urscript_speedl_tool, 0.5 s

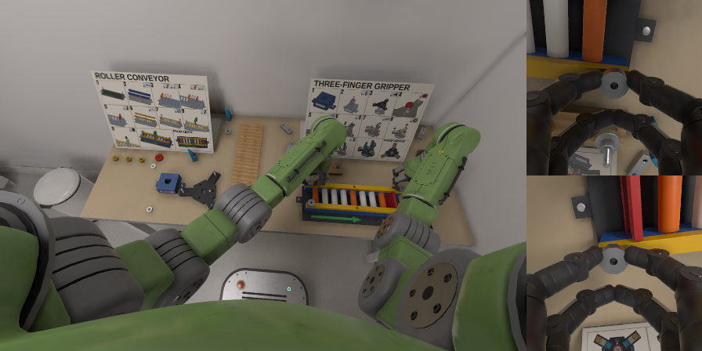R 488 722 353, -1 100 -1, -98 0 18, 15, tips 19 -16 145, 18 16 146, -18 5 142, -18 -5 142. L 166 724 377, -1 100 0, -100 -1 -2, 16, tips 19 16 146, 18 -16 146, -18 -5 142, -18 5 142. Base. Camera 800, 0 88 47, 100 0 0

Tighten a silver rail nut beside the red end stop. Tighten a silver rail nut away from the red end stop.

speedl(in_tool([0.020, -0.032, 0.001, 0.00, -0.01, 2.23]), a=5) # right
rq_move(254) # right
set_thumb([0.000, 0.000, 0.000]) # right
set_index([0.000, 0.000, 0.000]) # right
set_middle([0.000, 0.000, 0.000]) # right
set_ring([0.000, 0.000, 0.000]) # right
speedl(in_tool([0.017, -0.031, -0.001, -0.01, -0.01, 2.10]), a=5) # left
rq_move(253) # left
set_thumb([0.000, 0.000, 0.000]) # left
set_index([0.000, 0.000, 0.000]) # left
set_middle([0.000, 0.000, 0.000]) # left
set_ring([0.000, 0.000, 0.000]) # left
set_base([0.000, 0.001, 0.003])
